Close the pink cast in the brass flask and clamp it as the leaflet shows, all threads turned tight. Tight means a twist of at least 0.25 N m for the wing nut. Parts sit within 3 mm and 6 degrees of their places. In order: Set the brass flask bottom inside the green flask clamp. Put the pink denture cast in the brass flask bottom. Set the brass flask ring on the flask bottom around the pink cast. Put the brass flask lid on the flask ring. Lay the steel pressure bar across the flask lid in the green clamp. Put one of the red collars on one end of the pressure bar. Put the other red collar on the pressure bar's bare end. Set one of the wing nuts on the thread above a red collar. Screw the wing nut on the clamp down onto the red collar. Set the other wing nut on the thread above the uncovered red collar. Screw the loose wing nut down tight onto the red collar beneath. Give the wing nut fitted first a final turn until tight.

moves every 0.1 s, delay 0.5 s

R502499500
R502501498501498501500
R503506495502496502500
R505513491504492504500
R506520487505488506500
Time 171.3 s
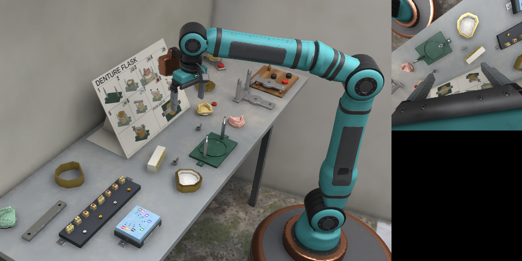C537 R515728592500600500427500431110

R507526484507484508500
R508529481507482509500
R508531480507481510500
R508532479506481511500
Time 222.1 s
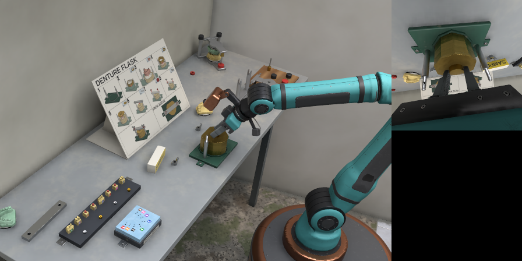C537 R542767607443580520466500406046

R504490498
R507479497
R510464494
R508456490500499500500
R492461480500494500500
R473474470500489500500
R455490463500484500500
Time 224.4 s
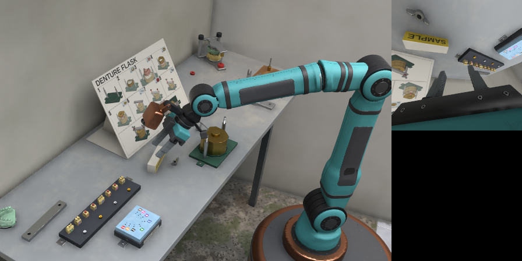C537 R487759563441579482530500405052

R444508460499482501500
R445508460499482501500
R445508461499482501500
R445508461499482501500
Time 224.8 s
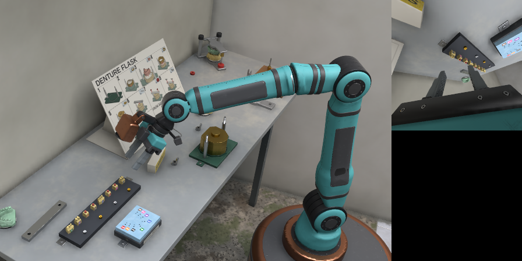C537 R468762549446578470549500413052

R445508461499482501500
R445507461499482501500
R446508461499482501500
R449510462498483501500
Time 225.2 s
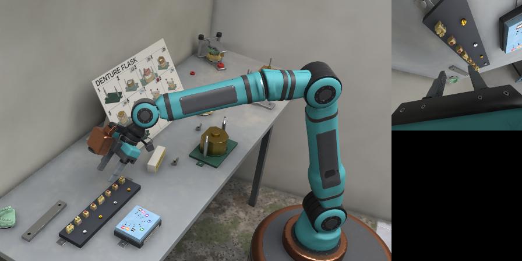C537 R449765536453578459566500425052

R455513465498485501500
R467515473499489501500
R479515482
R490510490499497501500
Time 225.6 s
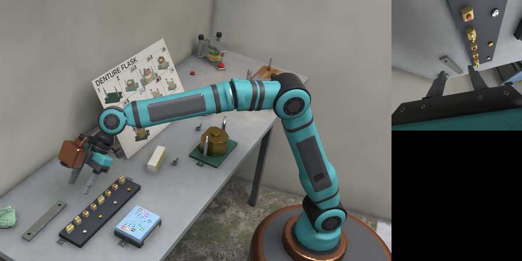C537 R431769523462578450580500440052

R496505495
R499502498
R501500499500500500500
hold
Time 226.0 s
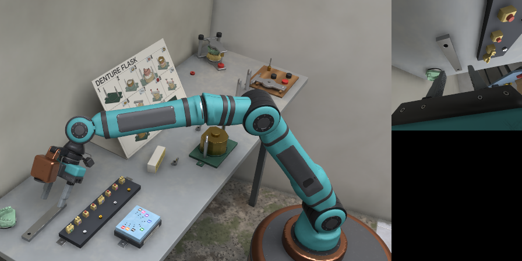C537 R416774512471577444589500454052

hold
hold
hold
hold
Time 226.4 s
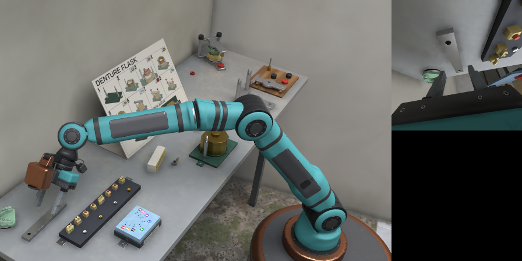C537 R414776510471576442589500455052

hold
R502497501
hold
hold
R501498500
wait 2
R500504498
R499510496
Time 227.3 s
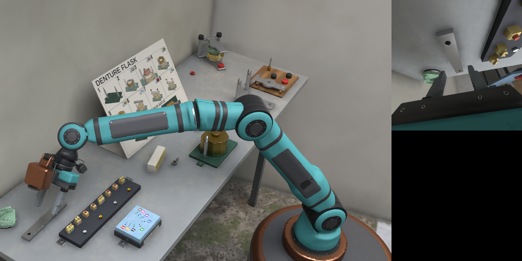C537 R415776510471577443589500455052

R498516494
R498517493
R499515494
R499513495
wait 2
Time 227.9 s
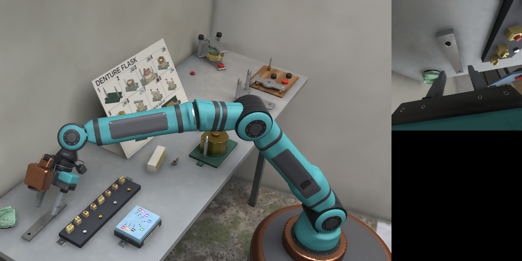C537 R414778509471577443589500455052

R501500499
R501499499500500500460
R501499500500500500460
R501498500500500500460
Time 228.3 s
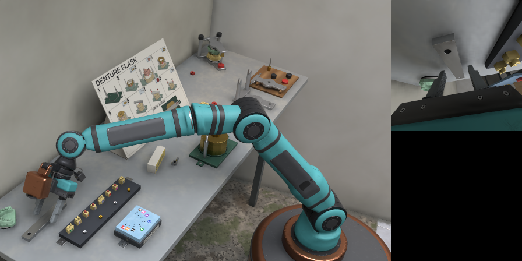C537 R413784507471577443589500455052

R502498500500500500468
hold
hold
hold
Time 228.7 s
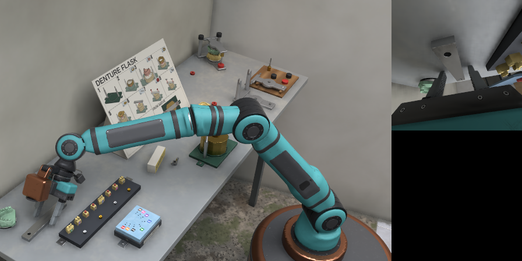C537 R413785507471577443589500455042

hold
R503488501
R507477504
R517465512
R529460521
R541464530
R550471536
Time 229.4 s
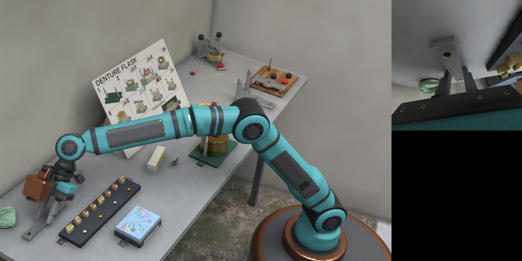C537 R413785507471577443589500455028

R555479540500501500500
R557484542
R558486542
R558487543500501500500
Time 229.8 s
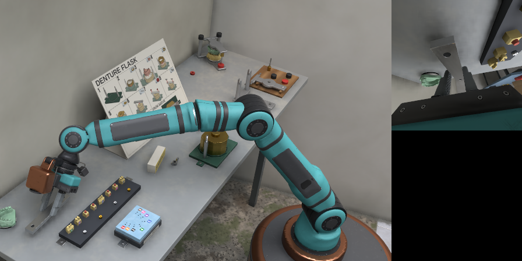C537 R419775511471577443589500455028

R559487542
R559487543
R559487543
R558487543501501500500
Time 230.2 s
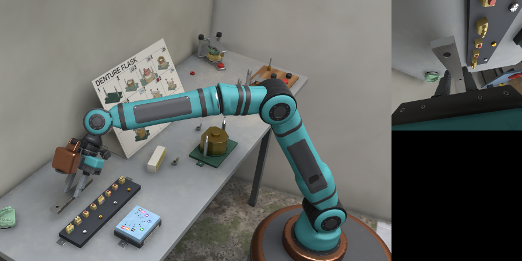C537 R436769524471576443589500454028

R558487542
R558487542
R558487542500501500500
R558487543
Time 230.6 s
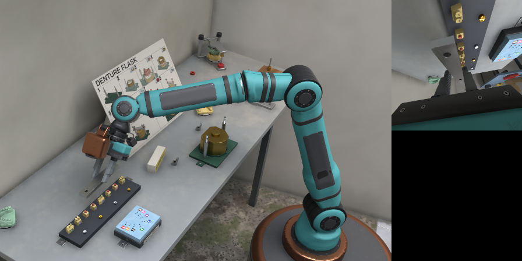C537 R455765539470576443589500454028

R558486542
R559486542
R559487542
R558487543500501499500
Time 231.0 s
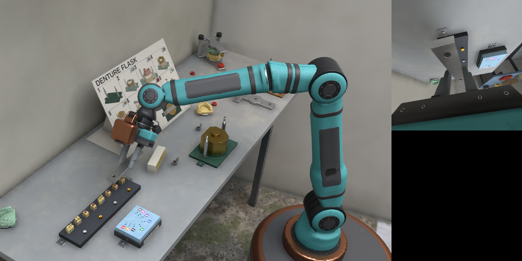C537 R474762553469577443588501453028

R558487543
R558487542
R558487542500501500500
R558487542
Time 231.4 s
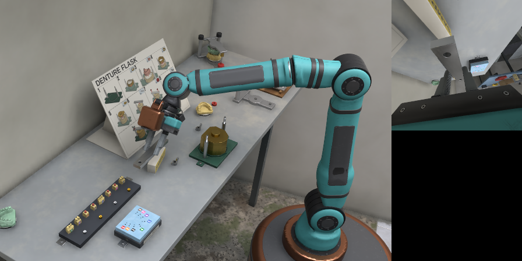C537 R493758567469576443588501452028

R558487542
R557488542
R553491539501501500500
R548495535
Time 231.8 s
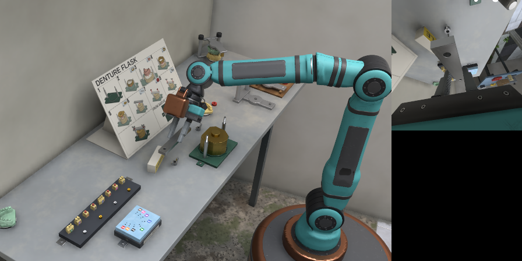C537 R511755581469576443587500452028

R537501527
R526506519
R514507511500500499500
R507505506
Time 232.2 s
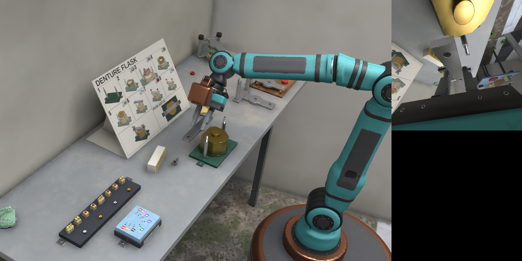C537 R530751595468576444587500451028

hold
hold
hold
hold
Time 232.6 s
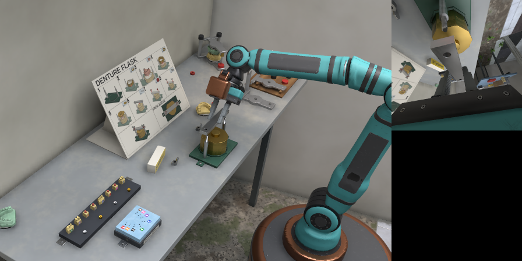C537 R542752604467576444587501450028

hold
hold
hold
hold
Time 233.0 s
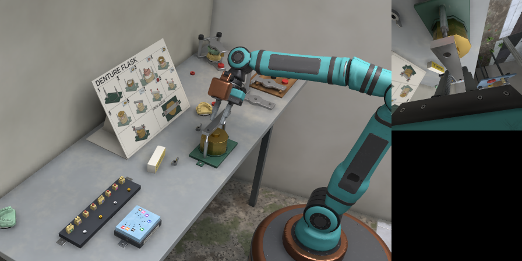C537 R543754605468577444587500450028

hold
R501504500
R501509500
R501512500
R501513500
R501512500
R501512500
R501512499
R501511499
R501507500
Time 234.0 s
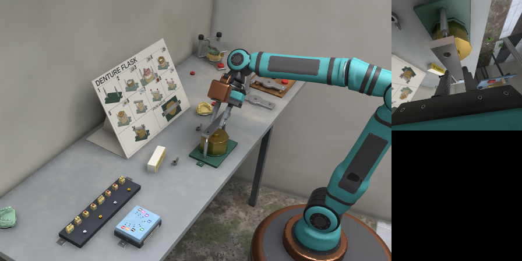C537 R543757605468577444587500450028

R501503500
hold
hold
hold
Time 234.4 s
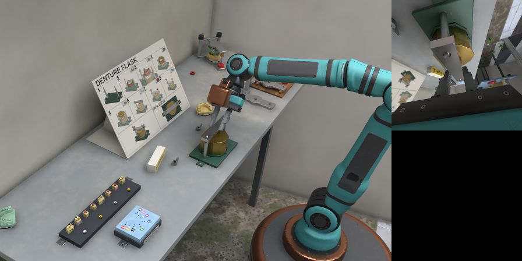C537 R543762605468577444587500450028

R501500499500500500515
hold
hold
R501500500
hold
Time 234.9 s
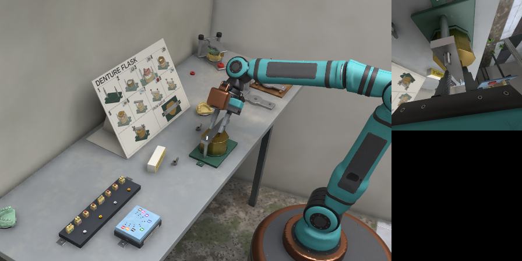C537 R543763605468577444587500450028

hold
hold
R502490504500503500500
R503481510501506500500
R503475520501515500500
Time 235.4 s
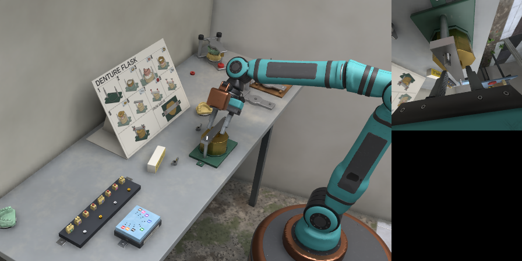C537 R543764605468577444587500450043

R502476529502525499500
R501482533502532498500
R499489535503536498500
R498495535502538498500
R498499534502538498503
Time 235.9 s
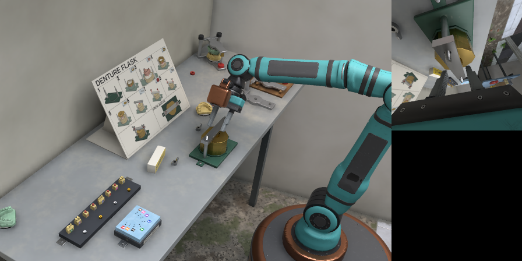C537 R543759608465577447583500445043

R498502534502538498500
R499503533502538497500
R499504533502539497500
R500505533501539497500
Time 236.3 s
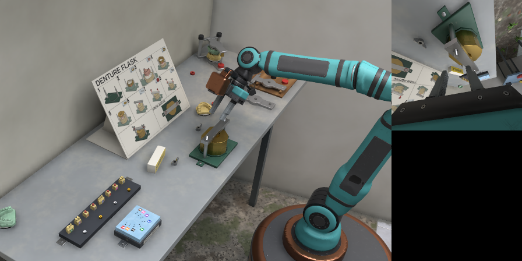C537 R543755619450579465556499417043

R500505533501539498500
R501504533501538498500
R501504532500538497500
R502504532500538497500
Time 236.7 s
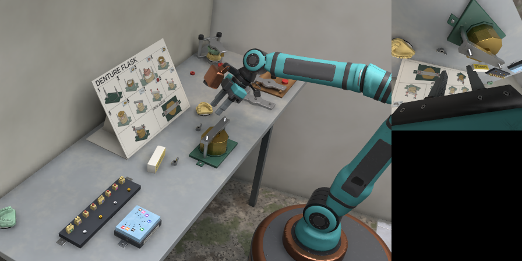C537 R542756631443582490516499401046

R502505532500539497500
R503505531500539497500
R503504530499539498500
R503504530499538498500
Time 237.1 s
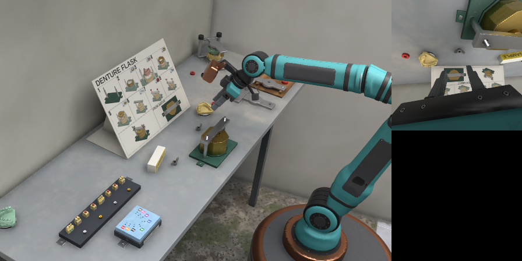C537 R542758642447583514473499404046

R503504530498538498500
R504505530498538498500
R504505529498539498500
R504505528498539498500
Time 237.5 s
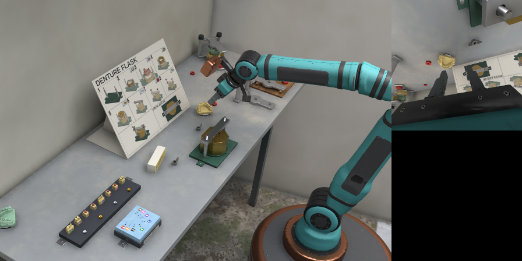C537 R542760652461586534434499424046

R504505528498538499500
R505507528497538499500
R505509528497538499500
R505513528497538499500
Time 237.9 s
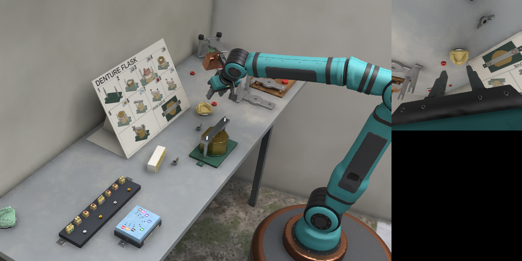C537 R543762662479587544409499459046

R505519527498536500500
R505524525498532500500
R505526519498523500500
R504524513499515500500
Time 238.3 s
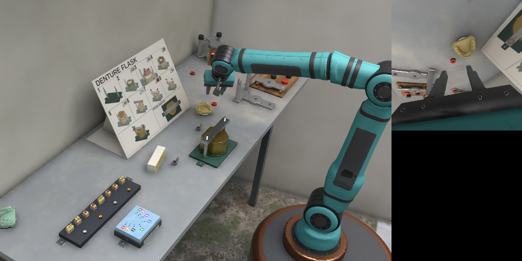C537 R544764671500589545400499502046

R504517508
R503510504
R502504501500501500500
R501501500
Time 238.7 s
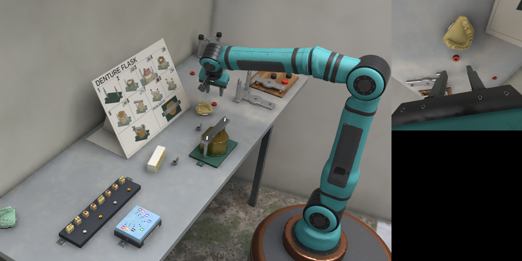C537 R546772680516591539408500539046

hold
hold
hold
R501505501
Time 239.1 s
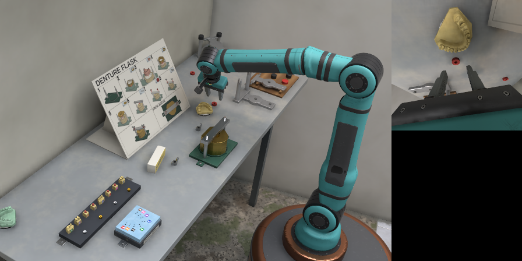C537 R546776682519591538411500545046

R502511502
R502516503
R502517503
R502516503
R503514502
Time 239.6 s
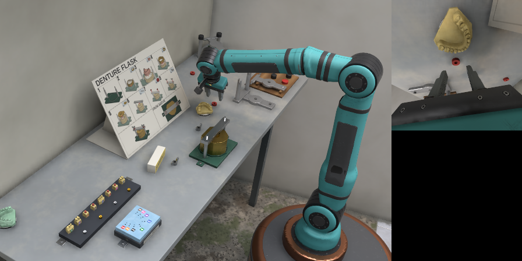C537 R546777682519591538411500545046

R502509502
hold
hold
hold
